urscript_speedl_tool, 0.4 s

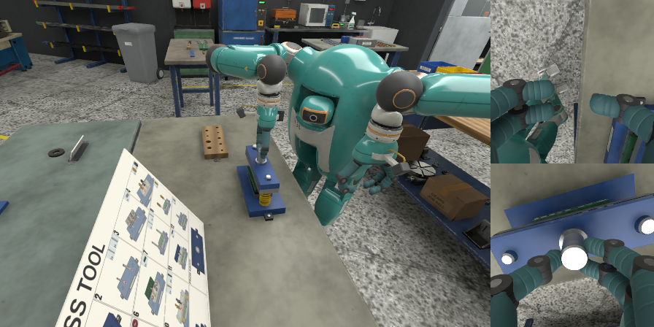R 66 396 639, -2 100 0, 1 0 100, 16, tips 0 -17 145, 12 18 147, -12 14 145. L 278 377 441, 0 100 1, -98 0 -18, 30, tips 0 24 130, 12 -23 131, -12 -23 131. Base. Camera 553, 2 57 82, 100 -3 0

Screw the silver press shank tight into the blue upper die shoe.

speedl(in_tool([0.004, 0.001, 0.000, -0.01, -0.01, 1.99]), a=5) # right
rq_move(253) # right
set_thumb([0.000, 0.010, -0.004]) # right
set_index([0.000, -0.006, -0.004]) # right
set_middle([0.000, -0.006, -0.001]) # right
speedl(in_tool([0.000, 0.000, 0.000, 0.00, 0.00, 0.00]), a=5) # left
rq_move(194) # left
set_thumb([0.000, 0.000, 0.000]) # left
set_index([0.000, 0.000, 0.000]) # left
set_middle([0.000, 0.000, 0.000]) # left
set_base([0.000, 0.000, 0.000])
